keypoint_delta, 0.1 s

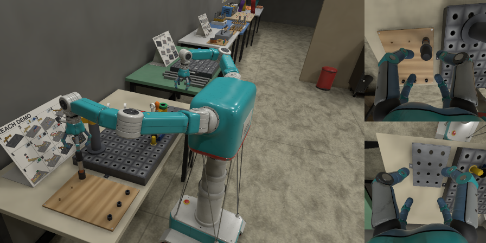R 53 689 1663, -1 100 0, -85 -1 -52, 80, tips 0 -47 123, 47 0 123, 0 47 123, -47 0 123. L -416 710 955, -1 100 0, -40 0 92, 60, tips 0 36 123, 37 0 123, 0 -37 123, -37 0 123. Base. Camera 868, 4 50 86, 100 -7 0

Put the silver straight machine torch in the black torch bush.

R500500500495501498503501503i501500500m500500500r500500500 L497528503508500491500499507t500495500i496500500m500504500r503500500 B500500500
